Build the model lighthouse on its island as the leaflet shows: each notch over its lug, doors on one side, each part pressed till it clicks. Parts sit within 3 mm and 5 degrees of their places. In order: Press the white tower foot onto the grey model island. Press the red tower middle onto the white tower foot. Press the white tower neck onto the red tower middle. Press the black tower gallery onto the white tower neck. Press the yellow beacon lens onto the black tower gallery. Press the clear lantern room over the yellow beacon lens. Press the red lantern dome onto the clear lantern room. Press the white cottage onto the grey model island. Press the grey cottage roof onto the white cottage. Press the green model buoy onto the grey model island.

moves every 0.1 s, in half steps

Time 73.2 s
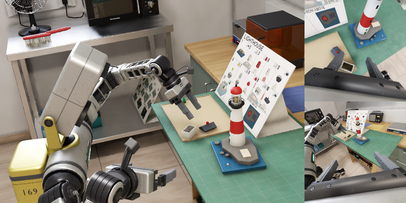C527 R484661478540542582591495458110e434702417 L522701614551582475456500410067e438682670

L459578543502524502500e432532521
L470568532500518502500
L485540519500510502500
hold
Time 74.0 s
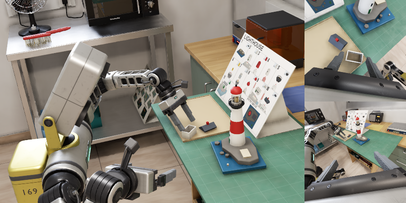C527 R484661478540542582591495458110e434702417 L514719622545583467442500419067e427687673

L513542491
L506534496
L502520498
hold
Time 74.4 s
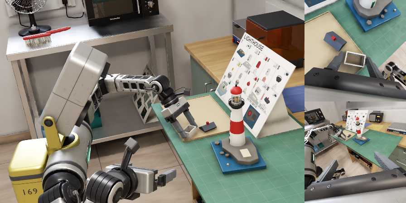C527 R484661478540542582591495458110e434702417 L516725621545583467442500419067e428688673

L500500500
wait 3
L500500500500500500460
L500500500500500500460
L500500500500500500460
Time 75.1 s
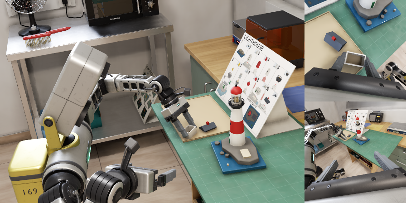C527 R484661478540542582591495458110e434702417 L516725621545583468442500419053e428689673

L500500500500500500490
L500486494500498500490
L503462486500494500490
L509450465500488500500
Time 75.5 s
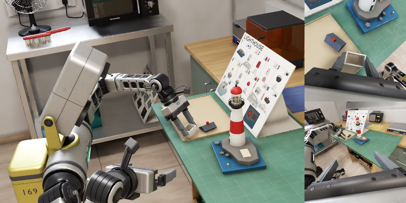C527 R484661478540542582591495458110e434702417 L516721619546583468443500418053e429688673

L517460433500478500500
L525476412500470500500e580478474
L529486404500466500500
L535492406500466500500
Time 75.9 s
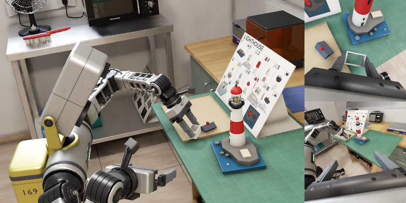C527 R484661478540542581591495458110e434702417 L521715603551583478461500408053e445684667

L543494411500466500500
L556494418500466498500
L566494425498466498500
L573496431498466500500
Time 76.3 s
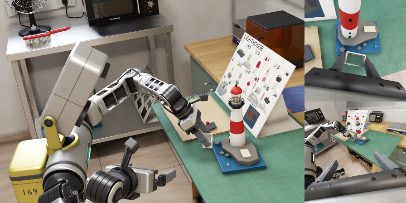C527 R484661478540542581591495458110e434702417 L532714584555583492485500401053e467680651

L579494440500466500500e574480403
L570498449500470498500e557484412
L553502462500478498500e537490433
L536506477500486500500
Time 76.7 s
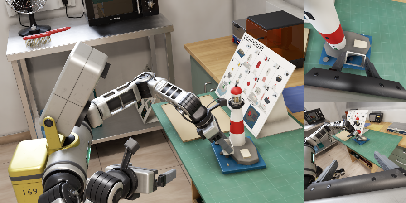C527 R484661478540542581591495458110e434702417 L547714573556583504507501400053e480676633

L519504489
hold
L502500500
hold
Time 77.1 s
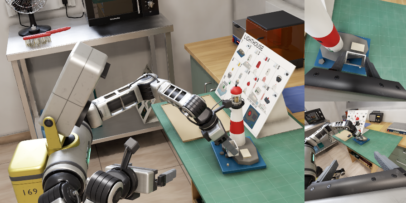C527 R484661478540542581591495458110e434702417 L549714572555583506509500400053e481676630

hold
hold
L524502500
L548502500
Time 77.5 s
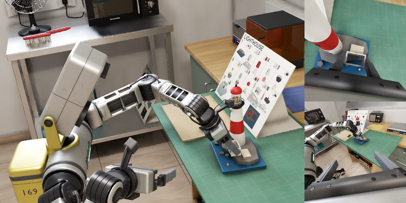C527 R484661478540542582591495458110e434702417 L553715572555583506509501400053e482677629

L552506500500500498500
L542506499
L526506500
L512508501
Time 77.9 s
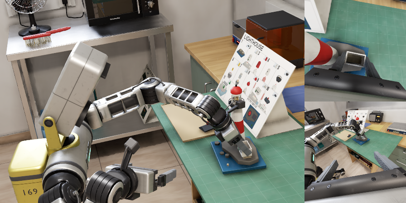C527 R484661478540542582591495458110e434702417 L560716571556583506510500400053e484678624

L504508500500500500500
L502508500
L500508498
L500510500
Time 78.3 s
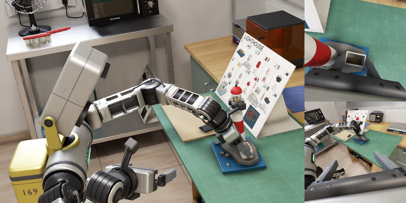C527 R484661478540542582591495458110e434702417 L561718571556583506510500400053e484679624

hold
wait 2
L500510500
L500516500
L500524500
